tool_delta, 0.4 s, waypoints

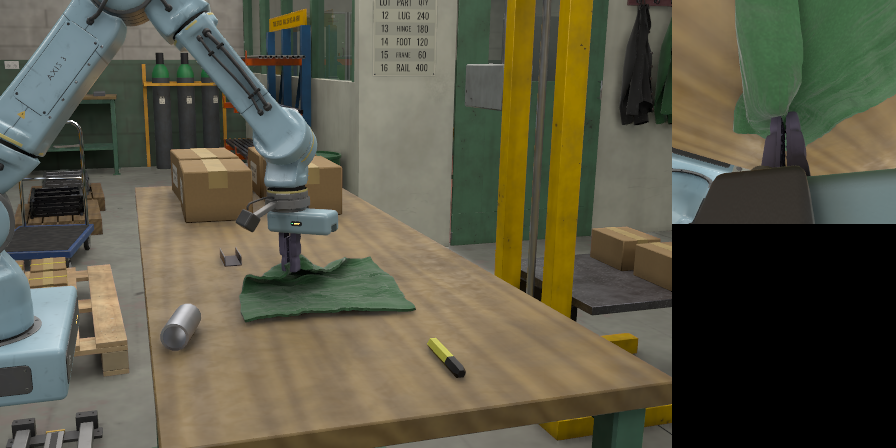R -73 311 1124, 2 100 -1, 92 -3 -40, 3. Base. Camera 369, 0 21 98, 100 0 0

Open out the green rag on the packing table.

R536428474490496553498 B500500500
